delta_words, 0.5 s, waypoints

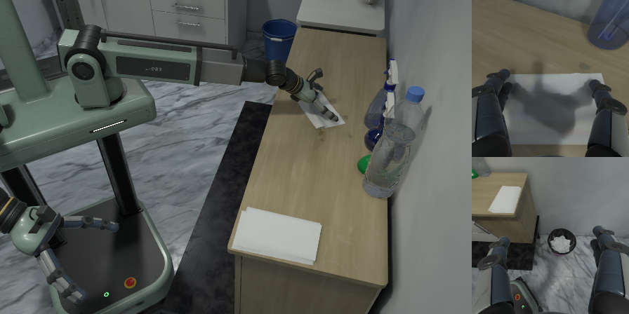R -256 648 374, 78 60 -16, -18 -3 -98, 126, tips 0 -75 146, 12 74 147, -12 74 147. L 299 801 1038, 74 63 23, 26 6 -96, 124, tips 0 71 146, 12 -70 147, -12 -69 147. Camera 1749, 0 71 70, 100 -1 0

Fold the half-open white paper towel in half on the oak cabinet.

R right 2 away 1 L up 18 near 1 ccw 4 tipleft 1 close 4t500494502i500500500m500496499
